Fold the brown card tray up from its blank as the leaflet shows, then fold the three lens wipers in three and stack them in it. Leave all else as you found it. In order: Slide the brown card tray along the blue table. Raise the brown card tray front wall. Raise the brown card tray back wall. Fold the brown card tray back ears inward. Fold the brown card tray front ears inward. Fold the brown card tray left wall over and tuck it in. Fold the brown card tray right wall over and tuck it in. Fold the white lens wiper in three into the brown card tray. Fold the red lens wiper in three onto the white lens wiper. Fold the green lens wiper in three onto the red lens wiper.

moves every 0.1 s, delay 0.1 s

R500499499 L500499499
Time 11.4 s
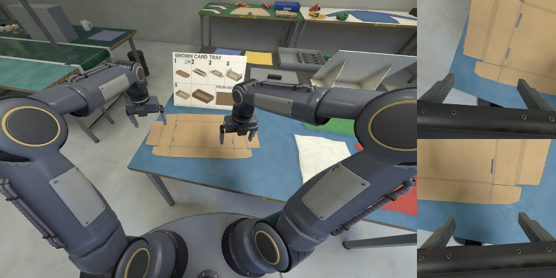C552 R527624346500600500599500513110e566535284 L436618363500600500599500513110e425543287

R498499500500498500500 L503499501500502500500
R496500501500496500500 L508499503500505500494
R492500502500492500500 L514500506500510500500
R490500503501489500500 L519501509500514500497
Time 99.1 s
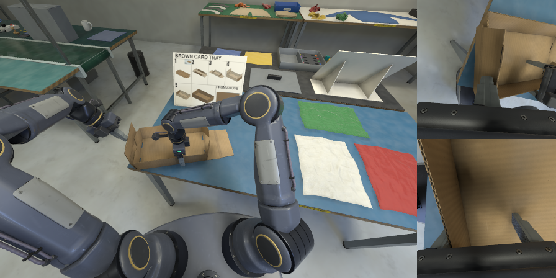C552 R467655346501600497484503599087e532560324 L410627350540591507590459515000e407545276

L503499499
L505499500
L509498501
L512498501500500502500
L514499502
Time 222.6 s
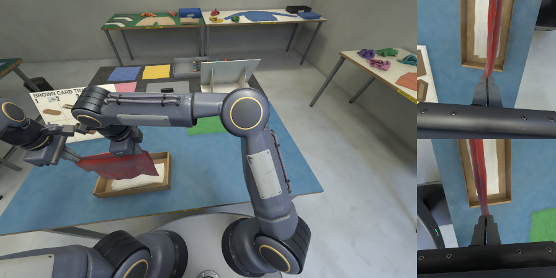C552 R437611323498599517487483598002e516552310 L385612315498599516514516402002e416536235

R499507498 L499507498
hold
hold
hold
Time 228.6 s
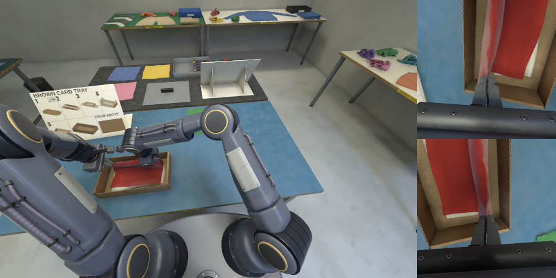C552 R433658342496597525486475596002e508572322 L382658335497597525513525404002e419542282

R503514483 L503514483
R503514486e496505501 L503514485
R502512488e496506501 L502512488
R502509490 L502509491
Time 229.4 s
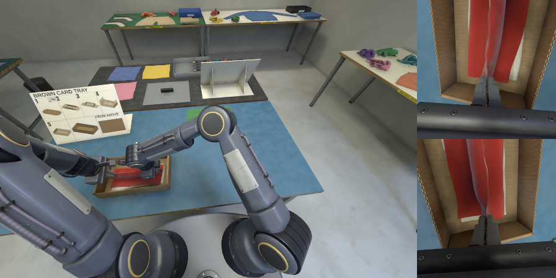C552 R434667333496597525487474596002e506572321 L383666326497597525513526404002e413544280

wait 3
R501501498 L501500498
R501503496 L501502496
R502505493 L502505493
R502506491 L502506491
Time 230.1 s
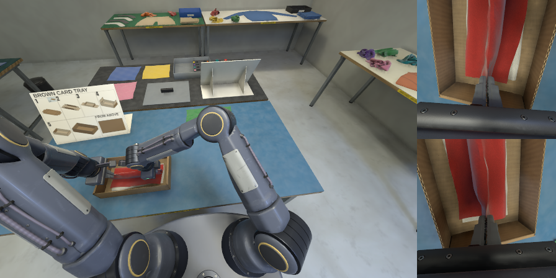C552 R434668332496597525487474596002e505573321 L383667325497597525513526404002e413544280

R502508491 L502507491
R502508492 L502508492
R502508493 L502509492
R502508492 L502509492
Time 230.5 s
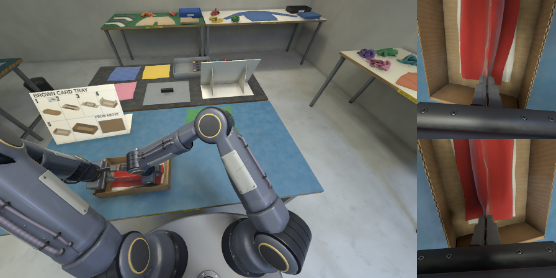C552 R435671329496597525487474596002e504573320 L383671322497597525512526404002e410545279

R502509492 L502508492
R502509493 L502508493
R502510494 L502509494
R501510494 L502509494
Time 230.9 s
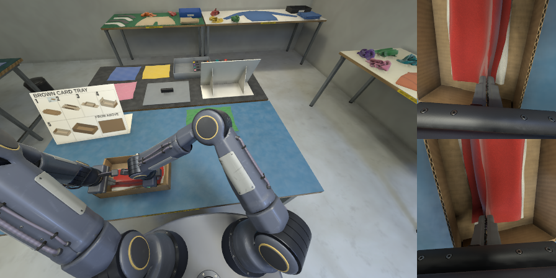C552 R435675327496597525487474596002e502574320 L384675320497597525512526404002e407547279

R501507495 L501508495
R501505496500500500518 L501505496501500500518e489505496
L501502498e492503496
Le497501498
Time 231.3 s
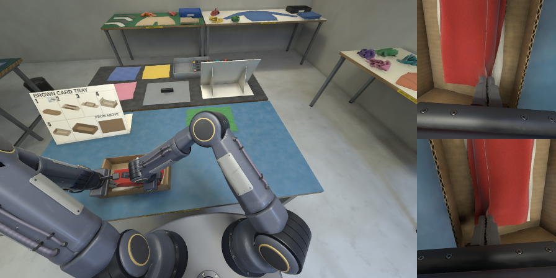C552 R435678325496597525487474596003e501575319 L384678318497597526513526404002e403549278

L501499500
hold
hold
hold
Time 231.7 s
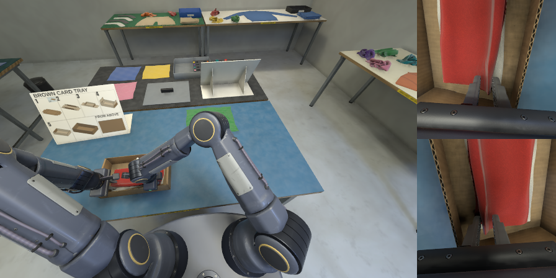C552 R435678325496597525487474596020e500576319 L384678318497596526513526404020e403549278

hold
R501499499499500500500 L501499499498500500500
R501499498497500499500 L501499498496500500500
R502499497494500499500 L502499497494500499500
R501499495492500499497 L502499495492500499497
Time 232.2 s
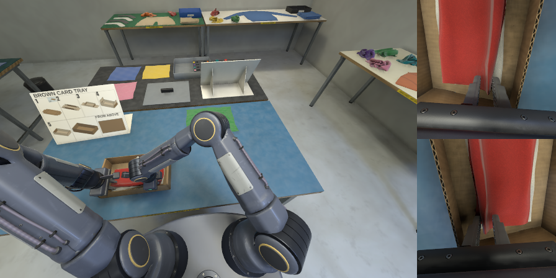C552 R435678325497597522486477596020e501576320 L384678318497597523513523403020e404549280

R501499495491500500500 L502499495492500499500
R502499494491500499500 L501499495491500500500
R502499495492500499500 L501499494491500499500
R501499494492500499500 L501499494491500499500
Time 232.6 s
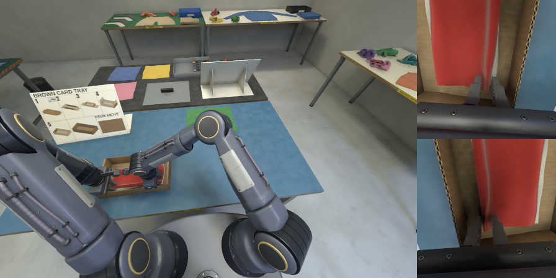C552 R436678323498599510486490598017e503579323 L384678316499599510513511401017e410549287

R501499494491500499500 L501499493491500499500
R502498494492500499500 L502498494492500500500
R502496495494500499500 L502496494494500500500
R501494494495500500500 L501493495496500500500
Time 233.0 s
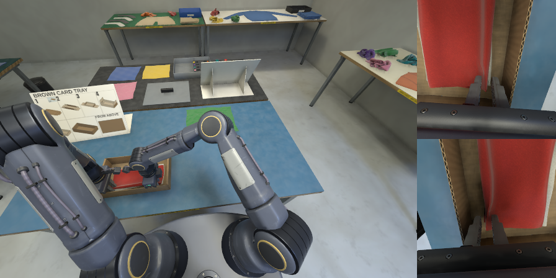C552 R436678320500600498486502599017e505582326 L385678313500600499513499401017e415550292

R501492496 L501491496
R502490498 L501489498499500500500
R501489499e503498501 L501489499
R501489500501500500500 L501490500
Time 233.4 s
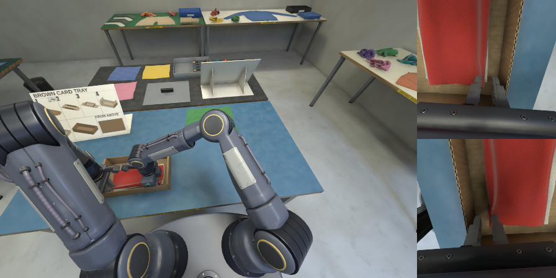C552 R436675319500600495486505599017e506582327 L385674312500600496513496401017e418549292

R501491501 L501491500501500500500
R501492500501500500500 L501492500
R501494500 L501493500
R501496500 L501495500
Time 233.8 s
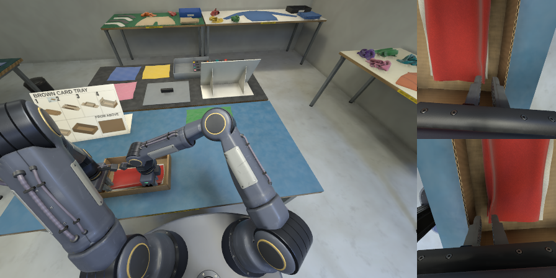C552 R436671320500600496486504599017e507581327 L385671313500600497513497401017e419547289

R501497500
hold
L501499500
hold
R501498499 L501498500
R501492500501500500500 L501492500501500500500
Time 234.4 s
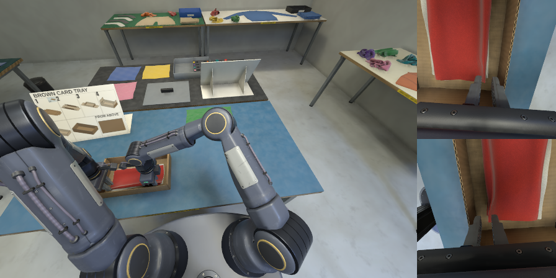C552 R436670320500600496486504599017e507580326 L385670313501600497513496401017e419546289

R501484501502500500500 L501483500502500500500
R501474502503501500500 L501473501503501500500
R501467504503503501507 L501466504503503501508
R504462508503506501500 L504461509503506501500
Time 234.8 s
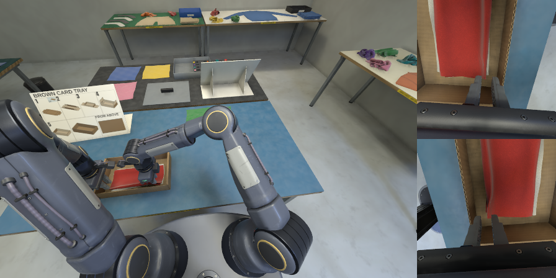C552 R436665320500600499487501599017e508576325 L385664313501600499513499401017e420543284

R509463512502509501513 L509462513502509501513e511487477
R513467516502511500500 L513468517502511500500e510490483
R516476518502511500515 L516477518502511500500e508495491
R517488519502511500500 L517488518502511501500
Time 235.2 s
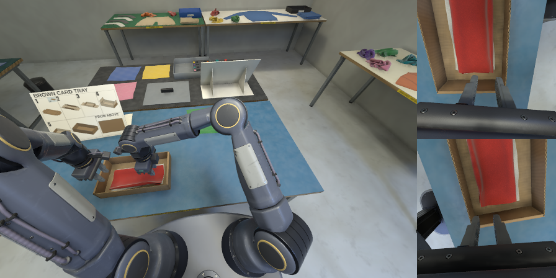C552 R439650326499600502498498600030e514568323 L387649319500600503501503400030e424537274

R519496518501511501503 L519496519502511501505
R521500518501511501500e519497506 L522499520501511501500
R524500520501511501500 L525500521501511501500
R527500521501511501500 L528500521501512501500
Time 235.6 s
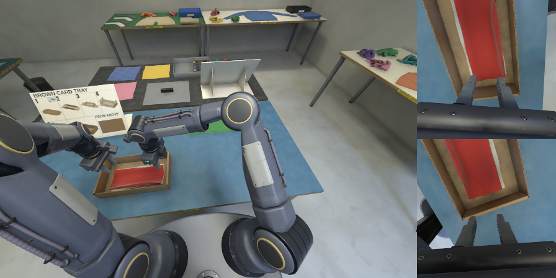C552 R446647333499600504514496599035e521565324 L395647327499600505485505401035e427536274

R528500521501511501504 L528500521501512501505
R529501521501511501500 L530500522501511501500
R531500522501511501500 L532500523502511501500
R533501523501511501500 L533500524502511501500
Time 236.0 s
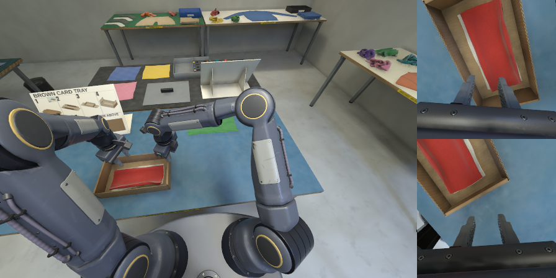C552 R457647342498600506529495595039e530563325 L406647336499600506469505405040e431537278

R533501523501511501505 L533500524501512501504e515505515
R533501524501511501500 L533501525501512501500e516506517
R533501524501510500500 L533501525501511501503e515506516
R533501524501510500500 L533501524501511500500e514507516
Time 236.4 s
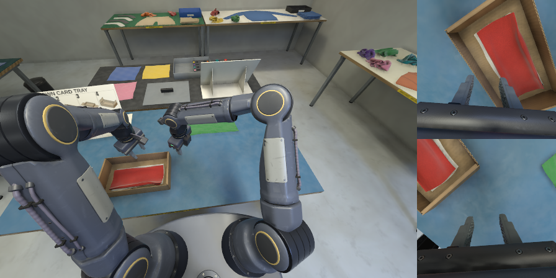C552 R470648353498600507544495590044e540561325 L419647347498600508453506412044e436539284

R532501524501511501504 L533501524501511500500
R532501524501511501500e521502501 L532501525502511501500
R531502524501511501500e519503502 L531502524502512501504
R529502523502511501500e516503501 L529502523501512501500
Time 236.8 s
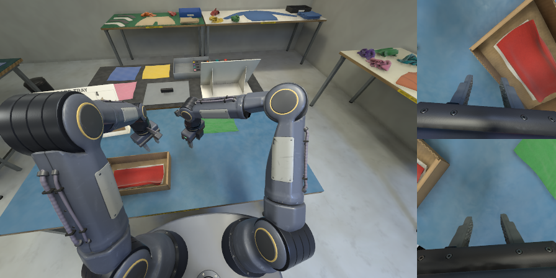C552 R483649363498600509557494582048e549560325 L432648357498600509440507420047e442542290

R528501524502512501504 L528502524501512501500
R527502524502512501500 L528502525502512502500
R527503525501513502500 L528503525502512502500
R527505525501513502500 L529505525502512502500
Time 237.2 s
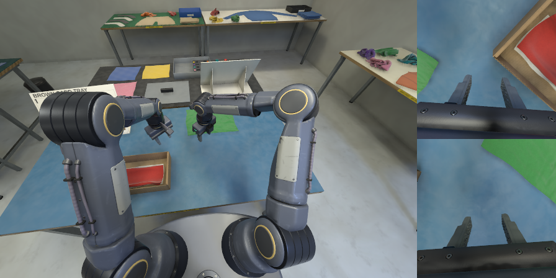C552 R494650373498599511570494571052e555561325 L444649368498599511427506432051e447546297

R528506526502513502500 L529506525502512502504
R528507527502513502500 L529507526502512502500
R528508528502513502504 L529508526502513502505
R527509528502513502500 L528509526502512502500e517521519
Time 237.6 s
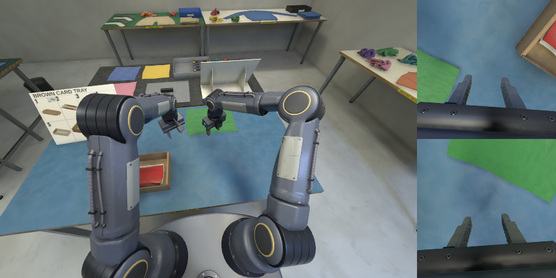C552 R506652384497599513582495556052e559563326 L456652379497599514416505446051e453552304

R526510528502513502505 L528509526502512502500e517523518
R524511527502513502500 L527510525503512502500e515525518
R523512526502513502500 L525512525502513502500e512527518
R521513525502513502500 L523513525502513502500
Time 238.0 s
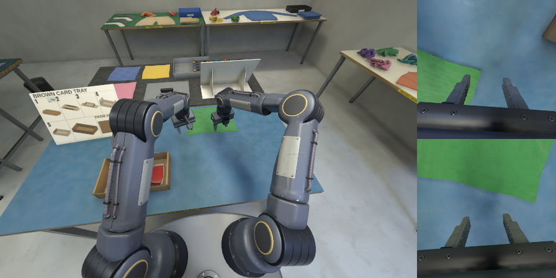C552 R516657396497599516592497540057e562568329 L467656390497599517408503462056e459561311

R519513525502513503503 L521513524502513502504
R516515523502513502500 L519514521502512502500
R513516521502512502500 L516515520502511502500
R509519519502508501500 L512519519502508501500
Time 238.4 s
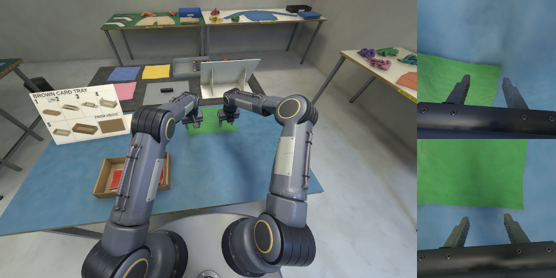C552 R525663407497598519598499522060e563575333 L476662400497598519402501479058e463573318

R508522517501504501500 L510522518
R505524515e496528512 L508524515
R503523512e497527510 L506523512
R501518508 L503518508
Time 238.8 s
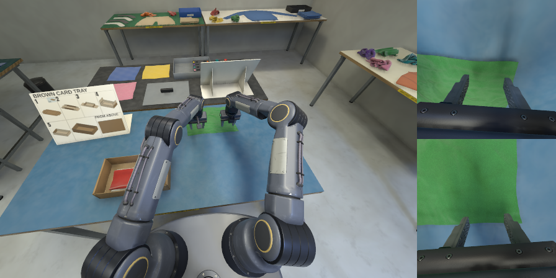C552 R528672415496598520599501514060e561584337 L481671408497598521401500486060e465587323

R500512505 L501513505
R499507502 L500507502
L500502500500501500500
hold
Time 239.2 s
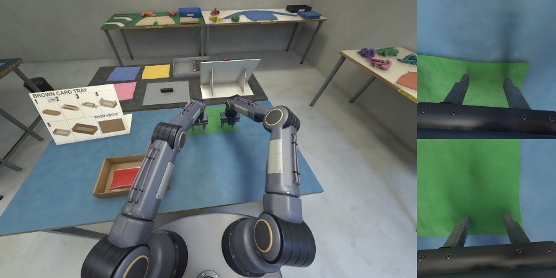C552 R528678418496598520599501514060e560590339 L482678411497598521401500486060e466595325

hold
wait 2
R499499498 L499499498
R497498498 L498499498
hold
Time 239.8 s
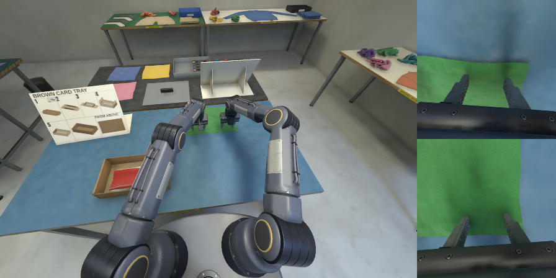C552 R528679417496598520599501514060e560590339 L482678411497598521401500487060e466595326

hold
hold
R500502498500501500500 L499503498
R500505497 L499506498
R501507496500501499500 L499509498500499500500
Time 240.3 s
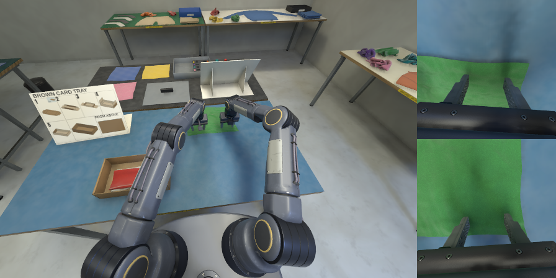C552 R528679417497598520599501514060e560590339 L482678411497598521401500487060e466595326

R501505497 L499507498
R500503498 L499505498
hold
R499499499 L499499498
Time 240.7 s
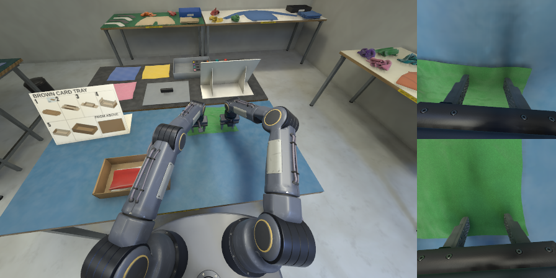C552 R528681417498598520599500513060e559591339 L482681410497598521401500486060e466597326

hold
hold
hold
R500500499 L499500499
L499501499
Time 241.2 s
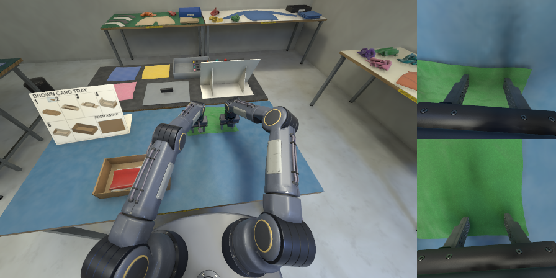C552 R528681417498598520599500513060e559591339 L482681410497598521401500486060e466597326

R500501499 L499502499
R499501500 L500502499
R499502500 L499502499
R499501499 L499502499
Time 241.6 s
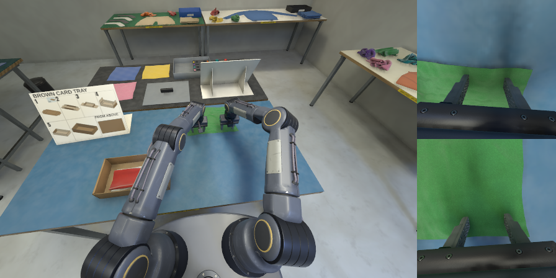C552 R528682417497598520599500513060e559592340 L481682410497598521401500486060e466598326

R499502498 L499503499
L499503498
R500502496 L500503496
R500502494500500500500 L500503494500500500500
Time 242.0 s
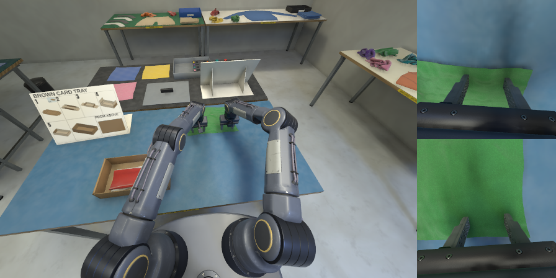C552 R528682417497598521599500513060e559592340 L481682411497598521401500486060e466598327

R501502491 L500503491
R501502489 L501503488
R501503487 L501503486
R501503485 L501504484
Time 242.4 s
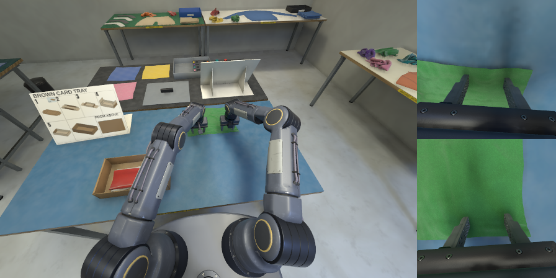C552 R528682415497598521599500513060e561590339 L482682409497598522401500486060e466594325

R502504483 L501504483
R502504483 L501505483
R503505483 L502505482
R502505483 L502505482
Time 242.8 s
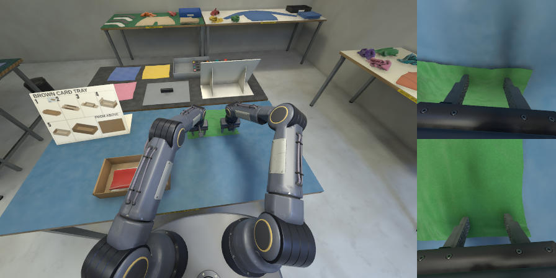C552 R529682410497598522599500513060e563585337 L482682403497598522401500486060e467588324

R503505483 L501506483
R502505485 L501506485
R502505488 L500505488
R501505491 L500505491
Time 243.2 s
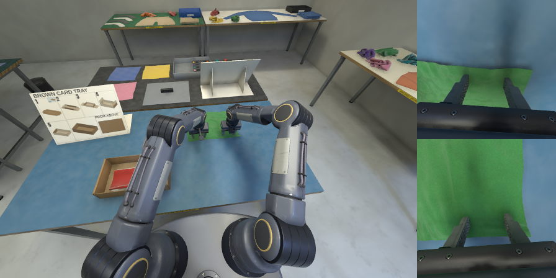C552 R529682405497598522599500513060e564582336 L483682398497598522401500486060e468583322

hold
L500505495
R501505496
hold
hold
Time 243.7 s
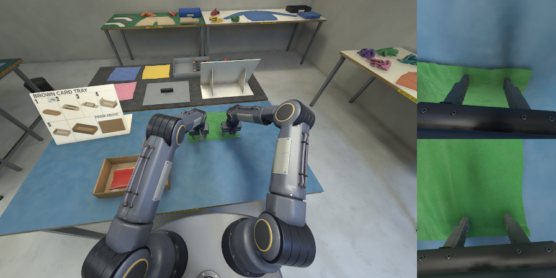C552 R530682403497598522599500513060e565581335 L484682397497598522401500486060e468581321

R501504493 L500505493
R502504489 L500504489
R502504485 L501504484
R502504482 L501505482
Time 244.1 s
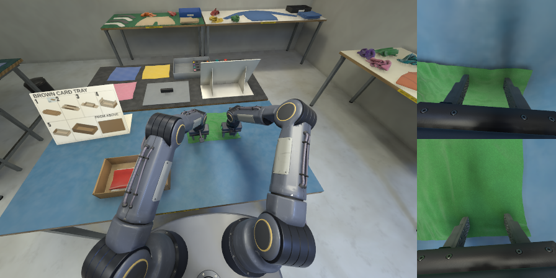C552 R530682401497598521599500513060e565579334 L484682395497598522401500486060e468580320

R503505480 L501505481
R503505481 L501505480
R503505480 L501506479
R503506480 L502506480
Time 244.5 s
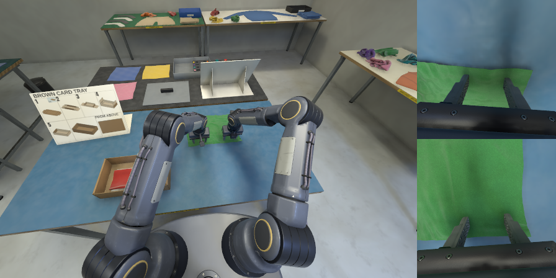C552 R531682395497598522599500513060e566575332 L485682389497598522401500486060e469575318

R503506479 L501506480
R503506479 L501506479
R503506479 L501507479
R503506479 L501507479
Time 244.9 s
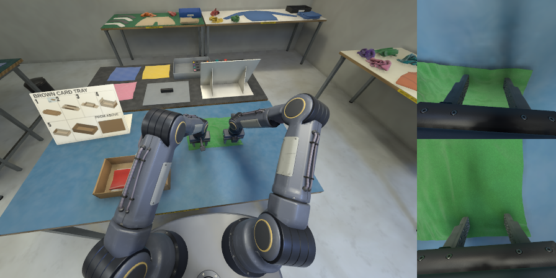C552 R532682388497598522599500513060e567571330 L486682382497598522401500486060e470571315

R503506479 L501507479
R503506479 L501506478
R503506479 L501507479
R503506479 L501507479
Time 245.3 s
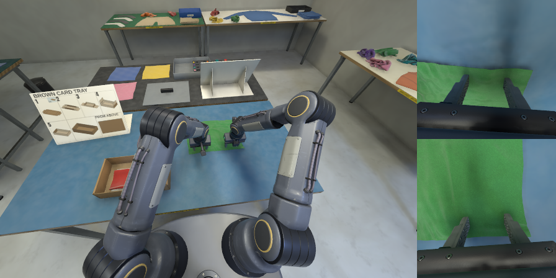C552 R533682382497598522599500513060e567567328 L486682375497597522401500486060e471568312

R503506479 L501507478
R503506479 L501507478
R503506479 L501506479
R503506479 L501506479
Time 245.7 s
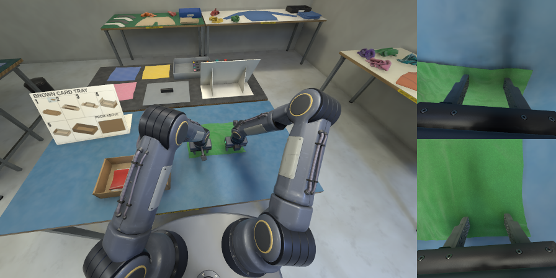C552 R534682375497598522599500513060e566564325 L487682369497597522401500486060e473564310

R503506479 L501507479
R503506479 L501507479
R503506479 L501506478
R503506479 L501506478
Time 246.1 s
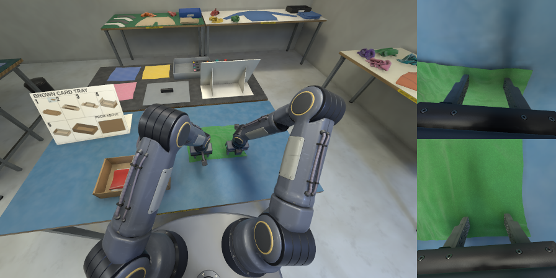C552 R534682369497598522599500513060e565561323 L488682362497597522401500486060e475562307

R503506479 L501506479
R503506478 L501507479
R503506478 L501507479
R503506479 L501506479
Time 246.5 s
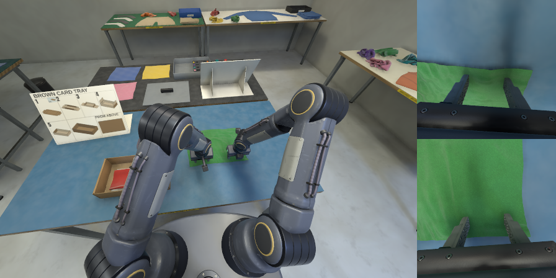C552 R535682362497598522599500513060e563557321 L489682356497597522401500486060e477559303

R503506479 L501506478
R503506479 L501506479
R503506479 L501506479
R503506479 L501506479
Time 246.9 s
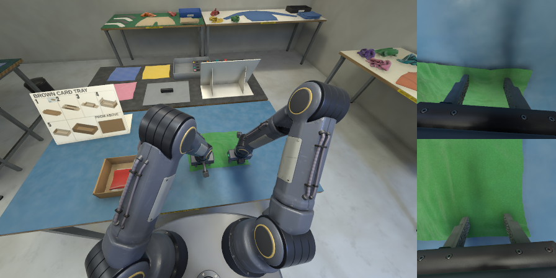C552 R536682355497598522599500513060e560554318 L490682349497598522401500486060e479557300

R503506478 L501506479
R503506479 L501506479
R503506479 L501506479
R504506479 L501506479
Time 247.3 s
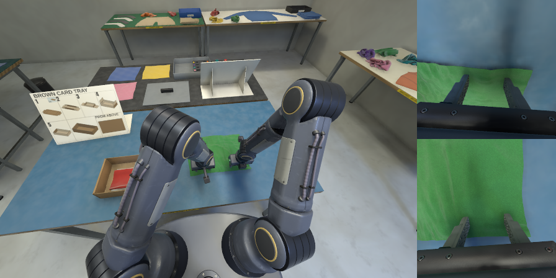C552 R537682348497598522599500513060e554551316 L491682342497598522401500486060e481555297

R503506480 L500506481
R503505483 L500506483
R502505486e521505502 L500505486e504501499
R502504489e532506507 L500505488
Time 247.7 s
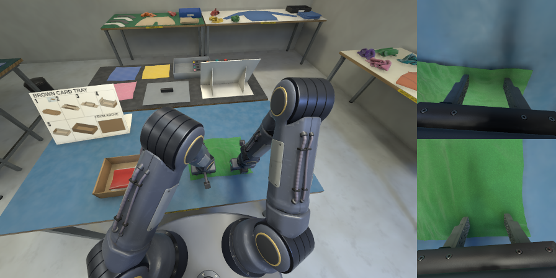C552 R538681343497598522599500513060e546547314 L492681336497597522401500486060e483552293

R502504494
hold
hold
R501500497 L499498496
